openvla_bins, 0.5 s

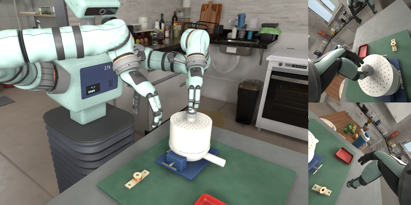R -21 35 544, 0 92 40, 64 31 -71, 64, tips 13 1 105, 20 78 105, 5 77 105. L 117 6 693, 0 92 40, 0 -40 92, 23, tips 13 -21 104, 20 -57 105, 5 -57 105. Base. Camera 491, 0 -92 -40

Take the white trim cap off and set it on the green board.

128 128 128 128 128 128 202 128 128 128 128 128 128 128 128 128 128 140 133 128 128 128 73 128 128 128 128 128 128 128 128 128 128 128 128
